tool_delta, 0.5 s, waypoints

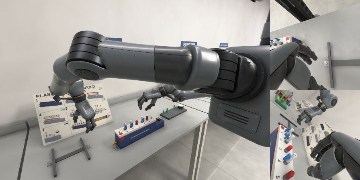R 47 329 676, -43 89 16, -90 -40 -15, 22, tips 17 27 124, 25 66 125, 6 66 125, -13 40 66. L -282 357 546, -38 90 22, -84 -44 31, 72, tips 17 -2 124, 28 -91 125, 6 -91 125, -13 -41 67. Base. Camera 491, -1 30 95, 100 2 0

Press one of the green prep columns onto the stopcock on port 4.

R392351516526501516499t500500500i500500500m500500500r500500500 L502501502500500500501t500500500i500500500m500500500r500500500 B500500500
